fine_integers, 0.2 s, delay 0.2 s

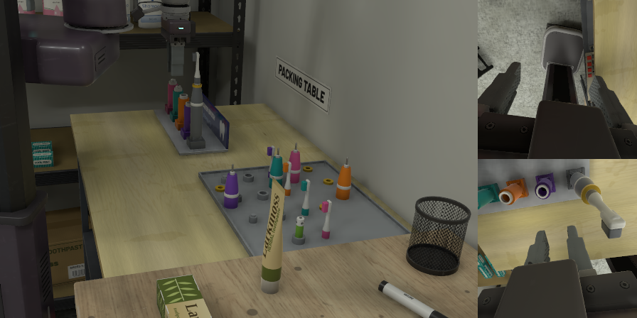R 315 -299 198, 1 0 -100, -92 -38 -1, 27. L 335 104 326, 0 0 -100, 0 -100 0, 94. Base. Camera -1050 -503 549, 92 3 -39, 5 -100 5
31481,-29943,19786,-26028,17447,-178,2740,33507,10361,32627,-31414,-1,50,9400,0,0,0

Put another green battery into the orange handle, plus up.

21747,-34037,18194,-26062,17501,-75,2740,33467,10346,32642,-31402,0,16,9400,9,12,3
